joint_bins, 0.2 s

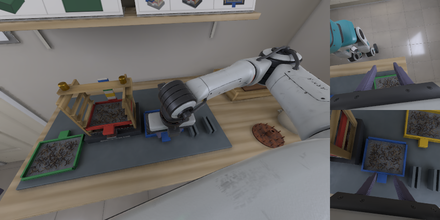R joints 87 35 -91 134 -107 94 108, 349 -112 45, 24 -4 -97, -16 -99 0, 62. L joints 129 75 -110 124 -63 110 42, 279 339 170, -24 3 -97, 14 99 0, 62. Torso joints 367. Base. Camera 143 -26 452, 61 -22 -76, -33 -94 0

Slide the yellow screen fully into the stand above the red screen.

132 149 136 117 144 124 96 124 128 128 128 128 128 128 128 124 128 128 128 128
